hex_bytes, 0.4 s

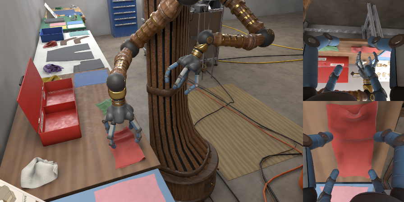R -161 686 847, 0 100 -1, 90 0 -43, 136, tips 0 -77 179, 76 0 179, 0 78 179, -76 0 179. L 121 550 1087, -52 82 -24, 82 41 -40, 100, tips 0 60 179, 60 0 179, 0 -59 179, -60 0 179. Base. Camera 1599, -2 51 86, 100 3 0

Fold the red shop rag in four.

7EB8238598008008005CD8008288007BA8008008007B68008468008008008008008008008007D5800800800800800800800800800800800800800800800
